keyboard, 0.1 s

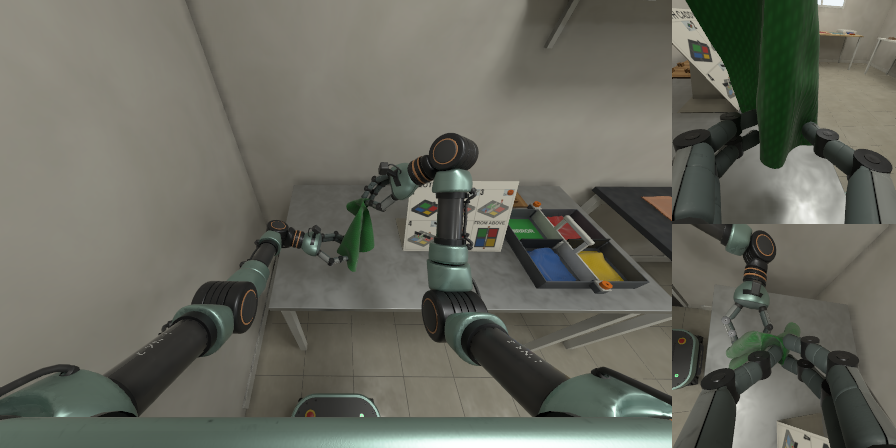R 93 418 459, -59 76 28, 1 -35 94, 0, tips 0 -10 146, 12 7 148, -12 3 147. L 30 634 431, 96 28 -10, -11 0 -99, 40, tips 0 27 144, 12 -30 146, -12 -30 146. Base. Head 0 49. Camera 1610, 0 75 66, 100 0 0

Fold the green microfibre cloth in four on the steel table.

L> x22 thumb 0 -1 0 index 0 2 0 middle 0 2 0
